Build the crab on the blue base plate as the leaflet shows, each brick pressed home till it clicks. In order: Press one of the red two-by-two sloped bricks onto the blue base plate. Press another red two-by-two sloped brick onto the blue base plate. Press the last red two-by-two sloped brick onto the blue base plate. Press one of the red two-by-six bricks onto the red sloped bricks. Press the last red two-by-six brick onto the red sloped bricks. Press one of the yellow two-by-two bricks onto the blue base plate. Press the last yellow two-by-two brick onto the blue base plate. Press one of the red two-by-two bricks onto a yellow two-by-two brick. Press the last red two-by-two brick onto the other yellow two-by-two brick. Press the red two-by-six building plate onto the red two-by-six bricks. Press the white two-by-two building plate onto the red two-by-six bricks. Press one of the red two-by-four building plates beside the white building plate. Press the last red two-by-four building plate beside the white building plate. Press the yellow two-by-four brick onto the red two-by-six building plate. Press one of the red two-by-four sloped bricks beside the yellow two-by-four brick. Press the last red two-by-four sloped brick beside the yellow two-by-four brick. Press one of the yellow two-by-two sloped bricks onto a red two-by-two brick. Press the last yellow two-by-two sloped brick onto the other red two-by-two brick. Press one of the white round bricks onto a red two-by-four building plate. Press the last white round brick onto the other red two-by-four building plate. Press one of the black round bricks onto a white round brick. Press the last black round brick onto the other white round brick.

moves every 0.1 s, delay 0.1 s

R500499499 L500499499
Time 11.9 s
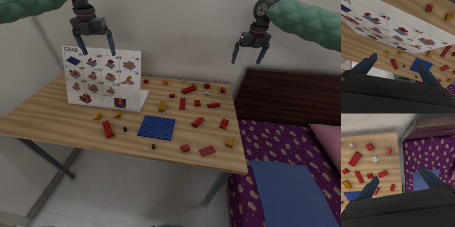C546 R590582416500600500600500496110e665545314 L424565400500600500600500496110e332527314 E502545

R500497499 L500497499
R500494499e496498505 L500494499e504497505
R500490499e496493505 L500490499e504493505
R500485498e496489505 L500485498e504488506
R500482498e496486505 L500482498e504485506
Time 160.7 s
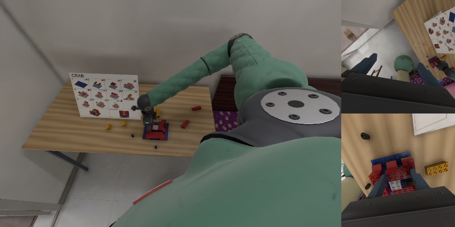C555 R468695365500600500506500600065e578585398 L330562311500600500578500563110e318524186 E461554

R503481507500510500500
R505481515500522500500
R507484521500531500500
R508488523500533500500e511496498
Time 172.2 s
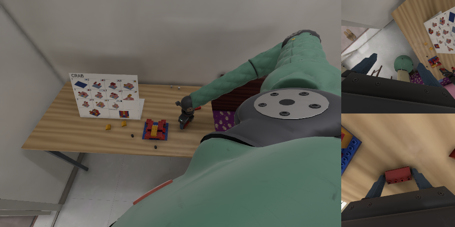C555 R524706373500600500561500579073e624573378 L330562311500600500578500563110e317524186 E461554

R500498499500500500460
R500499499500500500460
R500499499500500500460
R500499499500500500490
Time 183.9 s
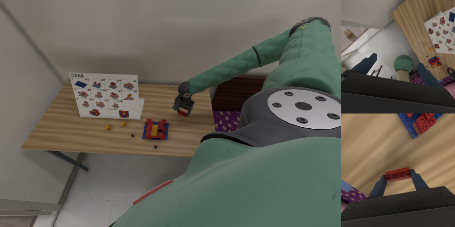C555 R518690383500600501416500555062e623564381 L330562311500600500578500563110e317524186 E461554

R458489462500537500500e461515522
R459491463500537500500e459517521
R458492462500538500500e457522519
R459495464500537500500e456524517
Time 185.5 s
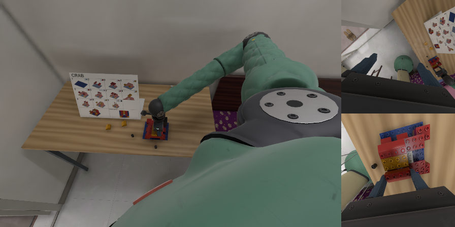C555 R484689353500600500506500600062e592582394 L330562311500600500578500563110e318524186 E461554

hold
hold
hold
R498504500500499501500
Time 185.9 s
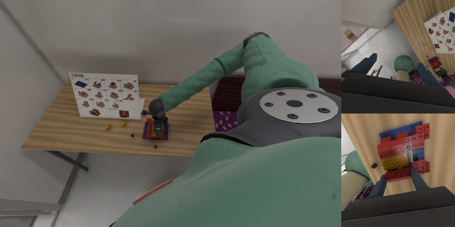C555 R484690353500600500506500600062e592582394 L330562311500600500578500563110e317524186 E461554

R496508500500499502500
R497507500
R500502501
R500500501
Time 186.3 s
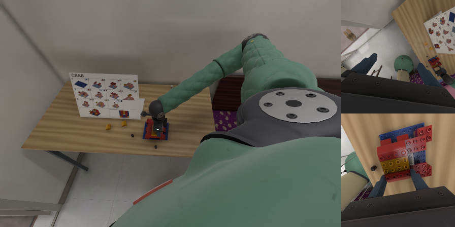C555 R483692353498600500505500600062e591584394 L330562311500600500578500563110e318524186 E461554

R500499500
R500499498
R500500498
R500501498
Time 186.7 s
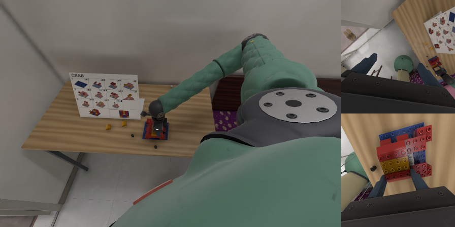C555 R483692353498600500506500600062e591584394 L330562311500600500578500563110e318524186 E461554

R500503499
R501507500
R501510500
hold
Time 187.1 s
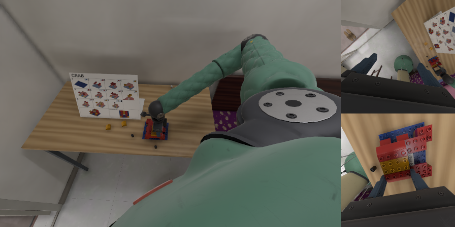C555 R483693354498600500506500600062e590584394 L330562311500600500578500563110e317524186 E461554

hold
R501503500
R501500500
R501499500
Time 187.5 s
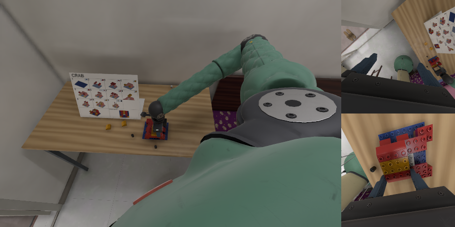C555 R483693354499600500506500600062e590585394 L330562311500600500578500563110e317524187 E461554

R501499499
hold
hold
hold
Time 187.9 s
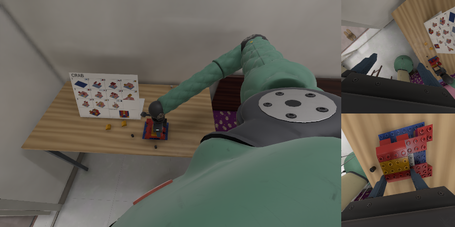C555 R483693353499600500505500600062e591585394 L330562311500600500578500563110e318524186 E461554

hold
R500499499500500500510
hold
hold
R501499500
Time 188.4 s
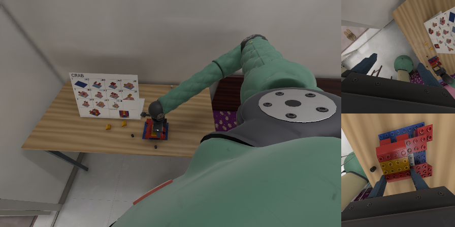C555 R483693353499600500505500600072e590585394 L330562311500600500578500563110e318524186 E461554

R501498500
R501490499
R500480499
R496467500e498486504
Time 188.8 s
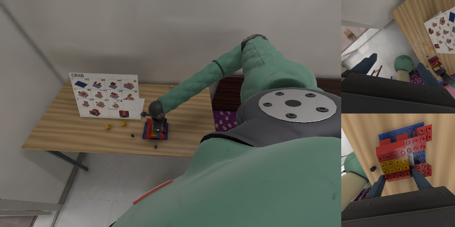C555 R483692353499600500505500600072e591584394 L330562311500600500578500563110e318524186 E461554

R488460501500499500500e492484507
R471471504500498500500e473491512
R455490507500497500500
R447503508500496499500
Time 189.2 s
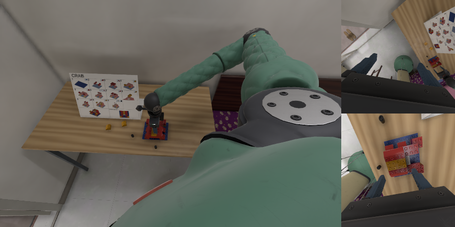C555 R477679355498600500504500600072e587579396 L330562311500600500578500563110e317524186 E461554

R445507509500496499500
R445509508500496500500
R447511508500497500500e443512505
R449512508500497500500e444511503
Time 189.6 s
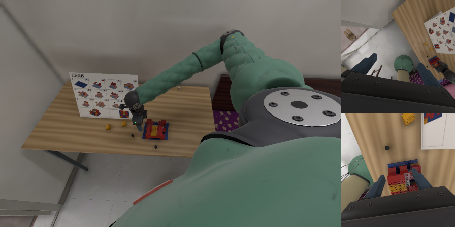C555 R454682358500600500499500600072e566584400 L330562311500600500578500563110e318524186 E461554

R447512508501496501500e443512500
R447514508501496501500e445514497
R447514509500496500500e446513495
R448515509500496500500e446512493
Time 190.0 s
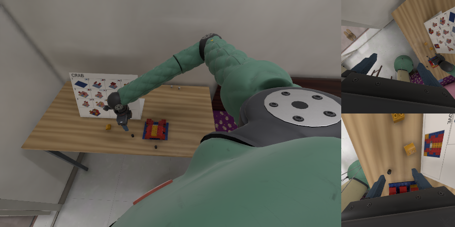C555 R432688362500600500493500600072e544588401 L331562311500600500578500563110e318524186 E461554

R450514509500497500500
R451514508501497501500
R454513507501497501500
R466509505501497501500
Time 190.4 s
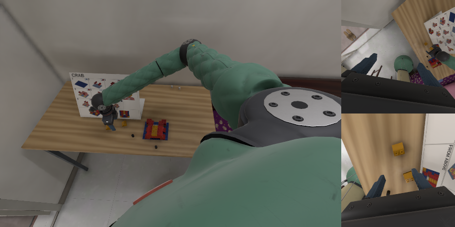C555 R410694366501600500488500599072e524593398 L331562311500600500578500563110e319524186 E461554

R479505504
R490502502
R498500501500500500500
hold
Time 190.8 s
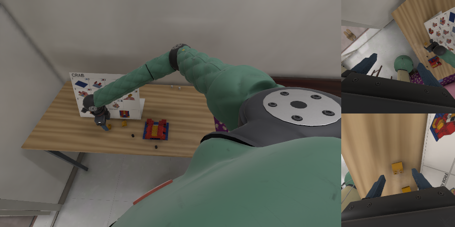C555 R400698367500600500486500599072e515595395 L331562311500600500578500563110e319524186 E461554

hold
hold
hold
R502498500
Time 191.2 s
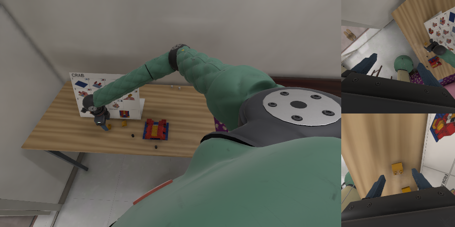C555 R399698367500600500486500599072e514595395 L331562311500600500578500563110e319524186 E461554

hold
hold
hold
R502508500500500500469
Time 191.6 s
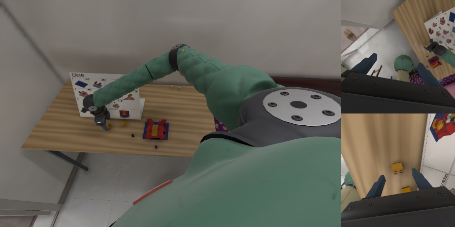C555 R399698367500600500486500599072e514595395 L331562311500600500578500563110e319524186 E461554

R502516500e492510494
R502519499e491511493
R501514499e492510494
R501508500e494508495
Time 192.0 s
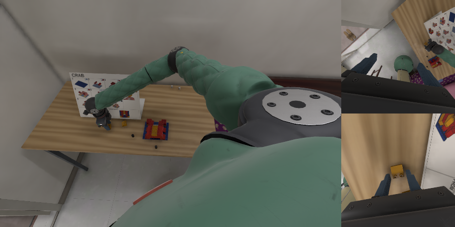C555 R400704367501600500486500599041e513598394 L331562311500600500578500563110e319524186 E461554

R501502500e495506496
Re495503497
hold
R501498500500500501460
hold
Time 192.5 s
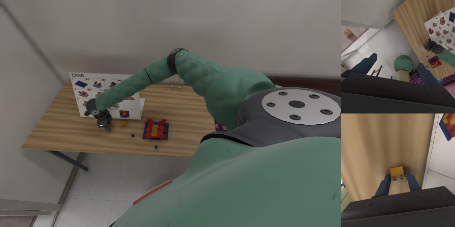C555 R399706367500600500486500599041e513599393 L331562311500600500578500563110e319524186 E461554

R502499500500500500500
hold
R502498500
R507492500
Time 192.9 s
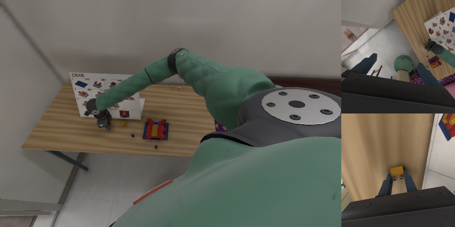C555 R400706367500600500486500599030e513599393 L331562311500600500578500563110e319524186 E461554

R515485501500501500500
R531480504500503500500
R546480505500504500500e537488512
R553483505500505500500e544489511
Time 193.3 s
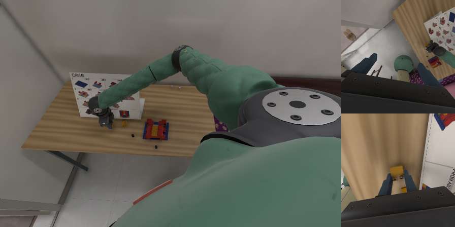C555 R406701368500600500488500599030e520596396 L331562311500600500578500563110e319524186 E461554

R555486505500505500500e546490509
R556488506499505500500e547492506
R557489506499505500500e550489505
R556491506500505499500
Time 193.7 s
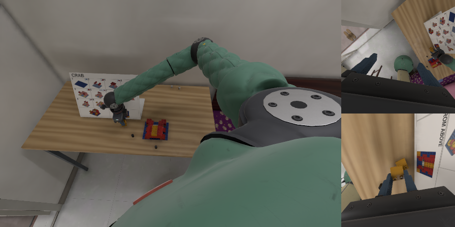C555 R428695371500600500495500600030e541590400 L331562311500600500578500563110e318524186 E461554

R557492506500505499500
R555493506500505500500
R549494505500504500500
R538496504500503500500
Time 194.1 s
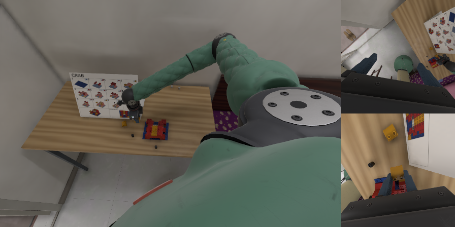C555 R451692373500600500502500600030e564586400 L331562311500600500578500563110e318524185 E461554

R524498502
R511500501500501499500
Re496498502
R500499499
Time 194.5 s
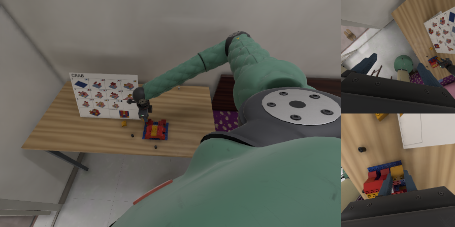C555 R462691375500600500505500600030e574584399 L330562311500600500578500563110e317524186 E461554

hold
hold
hold
R501503500
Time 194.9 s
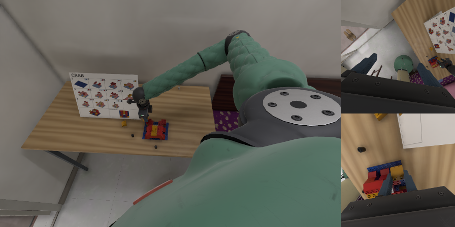C555 R462691374501600500505500600030e574583399 L331562311500600500578500563110e318524186 E461554

R500508500
R501507499
R502502498
hold
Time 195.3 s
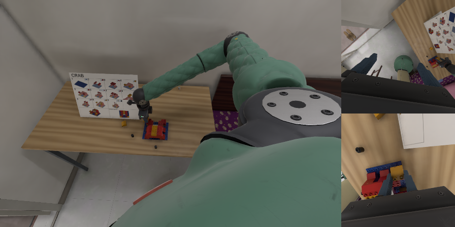C555 R462693374501600500505500600030e573584399 L330562311500600500578500563110e318524186 E461554

R503500498
R503500500
hold
R501501501
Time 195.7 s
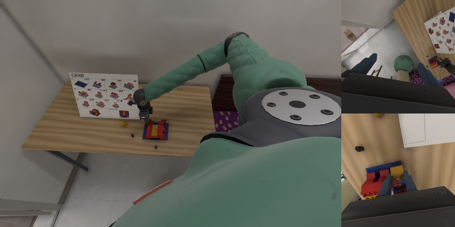C555 R463693374500600500505499600030e574584399 L331562311500600500578500563110e318524186 E461554

R500502500
R500504500
R500505500
R500504500500500501500
